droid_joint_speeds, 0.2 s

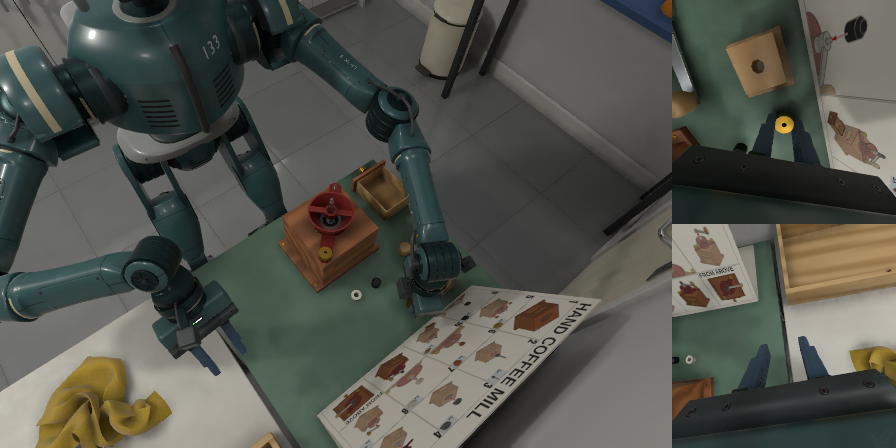R joints 67 45 -61 113 -129 87 53, 533 -177 143, 56 6 -83, 10 -99 0, 40. L joints 79 17 -82 45 -101 85 90, 621 182 20, 0 0 -100, 89 -46 0, 23. Torso joints 338. Base. Camera 731 -138 849, -37 31 -87, 58 81 4

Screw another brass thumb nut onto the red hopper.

[0.00, 0.00, 0.00, 0.00, 0.00, 0.00, 0.00, 0.63, 0.15, 0.14, 0.04, 0.28, 0.05, 0.19, 0.12, 1.00, 0.000, 0.000, 0.000, 0.00]
